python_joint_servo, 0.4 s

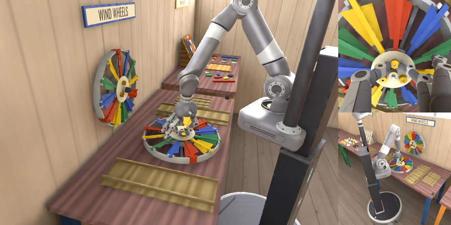R joints -7 30 37 128 -45 36 2, 381 269 882, 2 2 -100, 50 86 2, 17, tips 0 -21 175, 30 102 174, 0 19 177, -30 102 173. Torso joints 770. Base. Camera -292 1059 1520, 63 -63 -46, -70 -71 2
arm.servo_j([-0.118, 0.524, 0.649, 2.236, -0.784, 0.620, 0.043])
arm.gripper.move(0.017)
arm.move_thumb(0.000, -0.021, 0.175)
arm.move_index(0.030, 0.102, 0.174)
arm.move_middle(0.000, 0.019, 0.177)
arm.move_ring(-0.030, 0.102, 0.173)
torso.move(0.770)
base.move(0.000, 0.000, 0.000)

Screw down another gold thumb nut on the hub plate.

arm.servo_j([-0.163, 0.514, 0.611, 2.238, -0.756, 0.608, 0.180])
arm.gripper.move(0.002)
arm.move_thumb(0.000, 0.006, 0.162)
arm.move_index(0.030, 0.098, 0.175)
arm.move_middle(0.000, -0.024, 0.152)
arm.move_ring(-0.030, 0.098, 0.175)
